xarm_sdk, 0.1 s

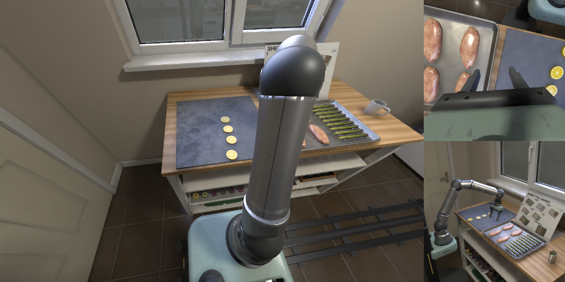R 438 -238 99, -32 -1 -95, -27 96 8, 66. Base. Head -8 51. Camera 8 139 518, 63 -9 -77, -15 -99 0
arm.set_servo_cartesian([438.1, -237.8, 99.4, 175.3, -17.8, -162.7])
arm.set_gripper_position(507)
base.move(0.0, 0.0, 0.0)
head.move(-8.4, 50.7)

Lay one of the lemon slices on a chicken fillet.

arm.set_servo_cartesian([462.9, -188.2, 98.6, 174.3, -13.3, -156.0])
base.move(0.0, -0.2, 0.0)
